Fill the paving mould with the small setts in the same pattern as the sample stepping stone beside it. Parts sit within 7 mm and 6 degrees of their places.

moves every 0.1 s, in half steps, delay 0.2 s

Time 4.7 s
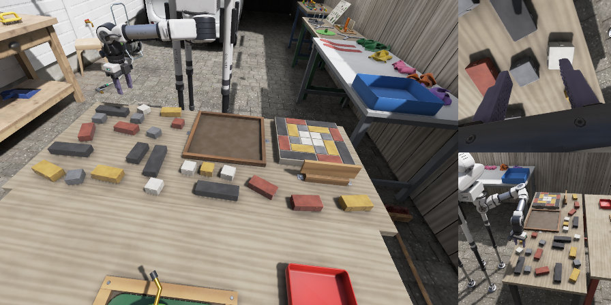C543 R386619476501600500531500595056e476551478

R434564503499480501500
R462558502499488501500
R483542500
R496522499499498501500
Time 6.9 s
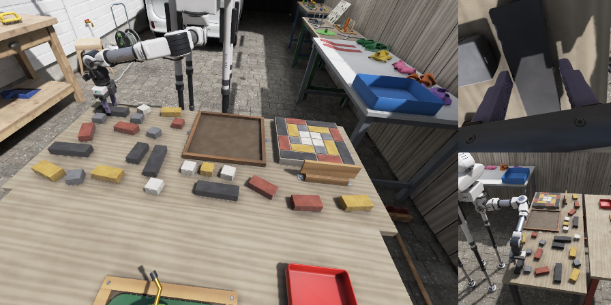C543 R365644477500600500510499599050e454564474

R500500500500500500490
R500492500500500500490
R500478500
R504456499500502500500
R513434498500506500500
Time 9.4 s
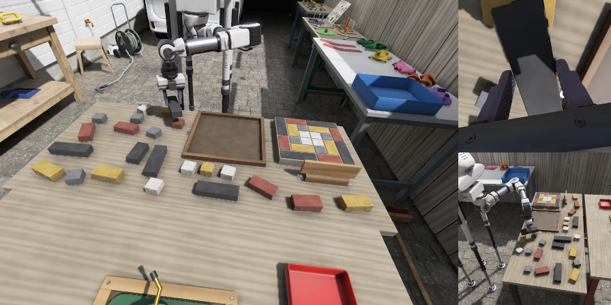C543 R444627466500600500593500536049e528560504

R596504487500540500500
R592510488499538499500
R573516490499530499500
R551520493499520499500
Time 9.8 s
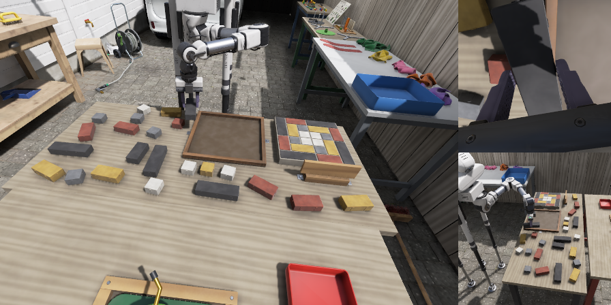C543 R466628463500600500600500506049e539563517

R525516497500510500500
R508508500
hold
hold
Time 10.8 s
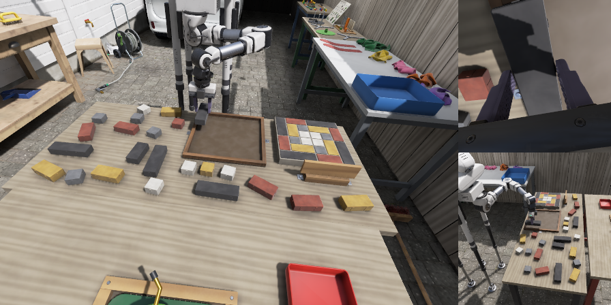C543 R478632461500600500599500490049e543566524

R499532501
R499526501
R497520506
R496516507
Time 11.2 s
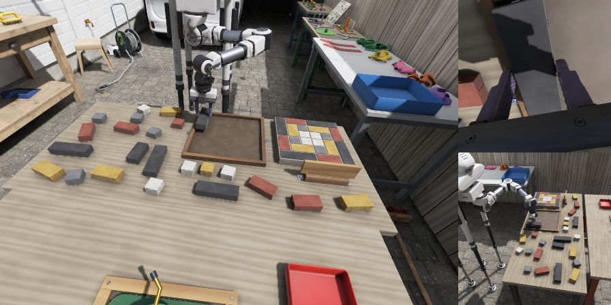C543 R479638460500600500599500489049e543569524

R494510506
R497508503500500500515
R499504501
hold
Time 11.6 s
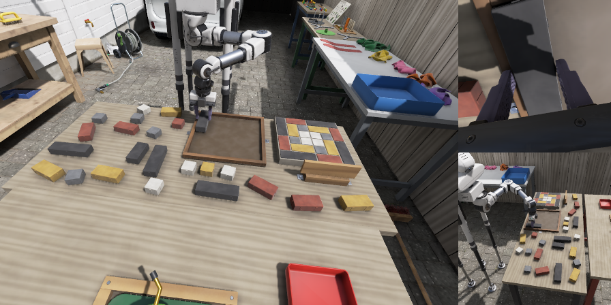C543 R478642461500600500599500489049e543571524

hold
hold
R500500500
hold
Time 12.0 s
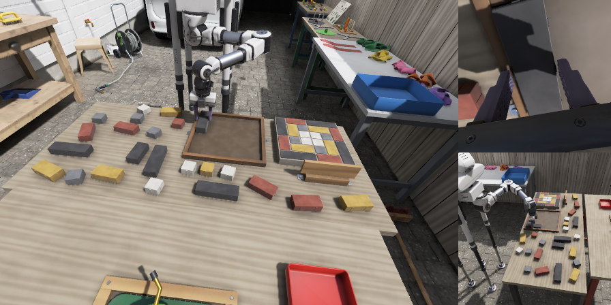C543 R478643461500600500599500489060e543571524

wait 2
R500486500
R496470499500498500500
R480458495500490500500
R457460492500480500500
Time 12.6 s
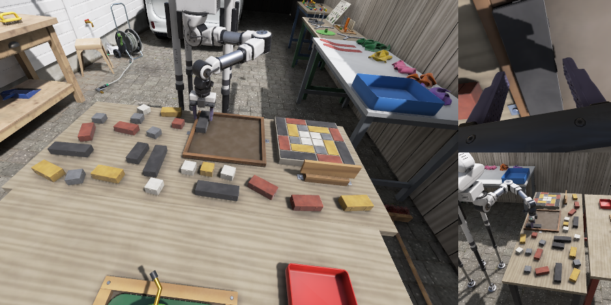C543 R478642461500600500599500489064e543571524

R436468486500470500500
R423480482500464500500
R418490482501460501500
R416496483501460501500
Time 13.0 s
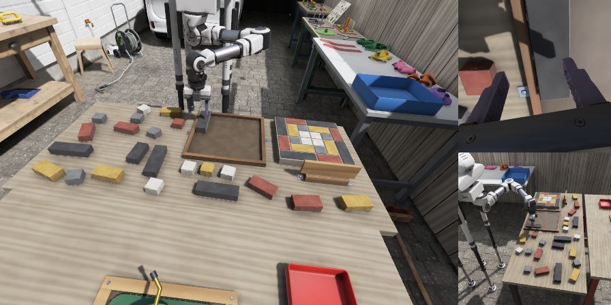C543 R470634460500600499600500502064e540567518

R419498483500460500500
R418500482500460500500
R418500482500460500500
R418500482500460500500
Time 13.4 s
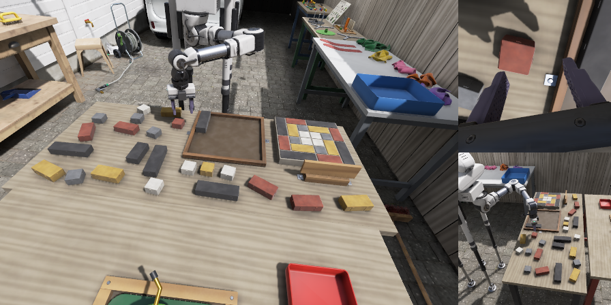C543 R453633456500600500596500530064e530565505

R419500483500460500500
R419500483501460501500
R418500482501460501500
R418500482500460500500
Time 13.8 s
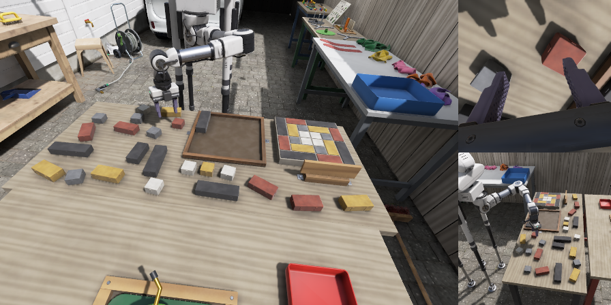C543 R437633453500600500583500555064e518564493

R418500482500460500500
R418500482500460500500
R418500482500460500500
R419502483500460500500
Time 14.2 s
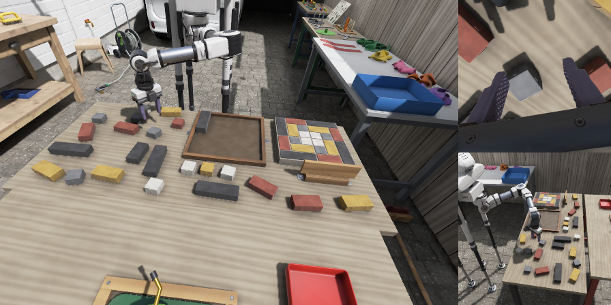C543 R420633449500600500565500576064e503564484

R419502483500460500500
R422504483500462500500
R436506486500470500500
R457506490499480501500
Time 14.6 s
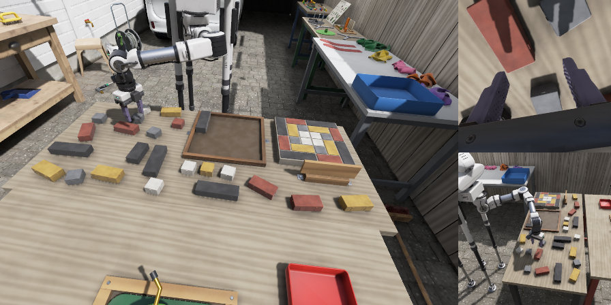C543 R403633446500600501541499591064e488564477

R479504493499490501500
hold
hold
hold
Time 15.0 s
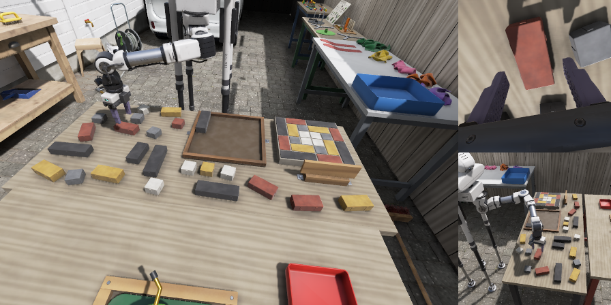C543 R393634444500600500525500597064e478565475

hold
R499510501
R499524501499500499500e497518497
R500538503
R500544503
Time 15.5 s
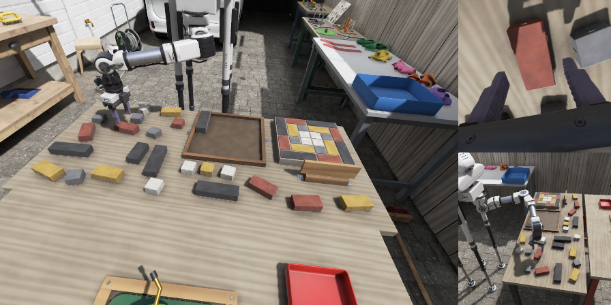C543 R393634444500600500525500597064e478565475

R499538501
R499526501
R500514500
hold
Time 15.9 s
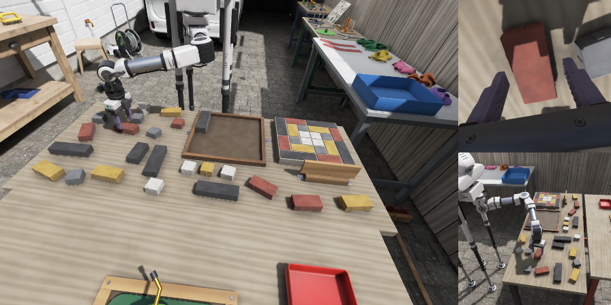C543 R393642444500600500525500597064e478570474

hold
hold
R500498500500500500460
R500498500500500500460
R500500500500500500460
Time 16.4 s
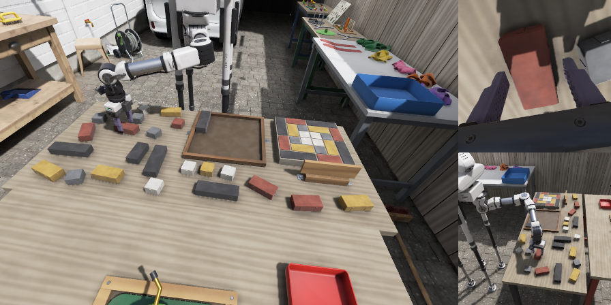C543 R393644444500600499525500597064e478571474

hold
R500500500500500500460
R500500500500500500460
R500500500500500500490
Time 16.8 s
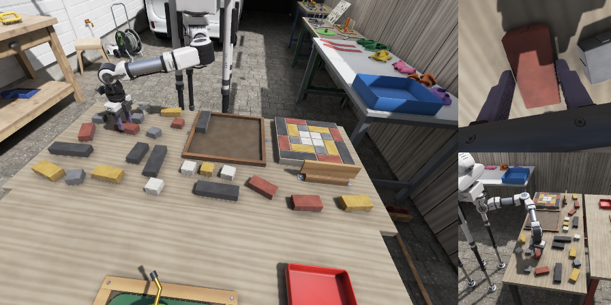C543 R393644444500600499525501597049e478571474

R500500500500500500490
R500492500500500500490
R500478500
R504456501
R516434504
R538428509
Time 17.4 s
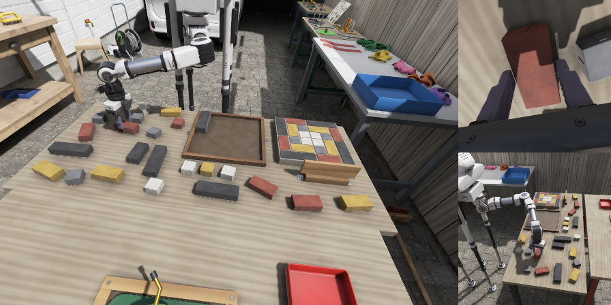C543 R393641444500600499525501597049e478570474

R570436517500498500500
R594456524500496500500
R607476528501494501500
R612490530
